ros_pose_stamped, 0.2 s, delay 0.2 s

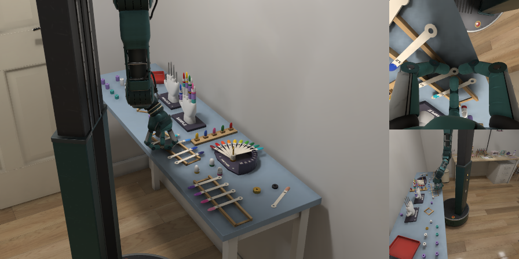R 83 278 791, 3 3 -100, -92 39 -2, 20, tips 0 -19 137, 16 9 136, -16 9 136. Base. Camera 444 -1397 1870, -12 85 -50, 99 13 -1
pose: {position: {x: 0.0831, y: 0.2776, z: 0.7909}, orientation: {x: -0.554, y: 0.832, z: 0.003, w: 0.023}}
gripper: {position: 0.0200}
thumb: {thumb_x: 0.0000, thumb_y: -0.0186, thumb_z: 0.1368}
index: {index_x: 0.0158, index_y: 0.0091, index_z: 0.1364}
middle: {middle_x: -0.0157, middle_y: 0.0091, middle_z: 0.1363}
base: {forward: 0.0000, left: 0.0000, turn_left: 0.000}

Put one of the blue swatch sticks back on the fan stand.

pose: {position: {x: 0.0909, y: 0.2830, z: 0.7906}, orientation: {x: -0.554, y: 0.832, z: 0.003, w: 0.012}}
gripper: {position: 0.0207}
thumb: {thumb_x: 0.0000, thumb_y: -0.0181, thumb_z: 0.1367}
index: {index_x: 0.0155, index_y: 0.0090, index_z: 0.1366}
middle: {middle_x: -0.0160, middle_y: 0.0088, middle_z: 0.1363}
base: {forward: -0.0002, left: 0.0000, turn_left: 0.000}
